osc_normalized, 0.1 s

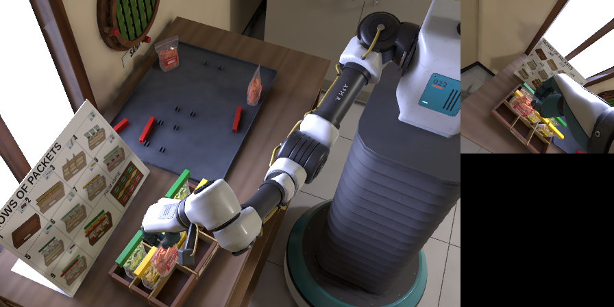R 622 -418 1098, 2 -1 -100, 18 -98 2, 0, tips 17 45 123, 21 59 123, 4 55 120, -10 40 66, -22 39 59. Base. Camera 956 -101 2044, -52 -26 -82, -45 89 0

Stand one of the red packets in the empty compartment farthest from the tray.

[0.005, -0.008, -0.099, 0.000, 0.000, 0.000, 1.00, 0.000, 0.000, 0.000, 0.000, 0.000, 0.000, 0.000, 0.000, 0.000, 0.000, 0.000, 0.000, 0.000, 0.000, 0.000, 0.000, 0.000, 0.000]
